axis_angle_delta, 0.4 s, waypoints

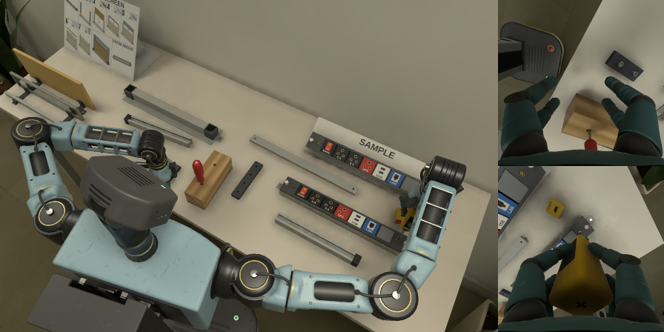R 409 -584 926, -1 -1 -100, -83 -56 1, 18, tips 19 -18 129, 19 17 130, -19 16 130, -19 -18 129. L 362 157 810, 0 0 -100, 96 27 0, 66, tips 19 41 131, 19 -41 131, -19 -41 131, -19 41 131. Base. Camera -153 -324 1902, 51 19 -84, 30 -95 -3

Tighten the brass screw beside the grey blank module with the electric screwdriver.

right position: -0.1 0.0 -0.7; rotation: -0.95 -0.31 -0.03 0.1; gripper: 0.3; thumb: -0.1 3.3 -1.8; index: 0.3 -4.8 -4.2; middle: 0.3 -4.8 -4.3; ring: 0.2 4.8 -4.5
left position: 0.0 0.1 0.0; gripper: 6.6; index: 0.0 0.0 0.0; middle: 0.0 0.0 0.0
base: 0.0 0.0 0.0
